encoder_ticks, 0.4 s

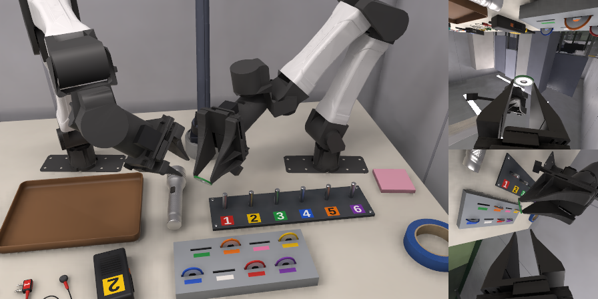R joints 29 15 80 64 42 -12, 325 -20 200, -15 76 -63, -71 36 60, 27. L joints 68 -21 157 -37 126 0, 280 21 143, 84 -53 -12, 54 84 8, 36. Camera 878 66 627, -81 -2 -58, -2 100 -1
2372,2220,2958,2782,2530,1909,27,2821,1804,3836,1622,3477,2048,36

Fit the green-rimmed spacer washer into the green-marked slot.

2415,2194,3075,2654,2546,1962,27,2821,1804,3836,1622,3477,2048,31
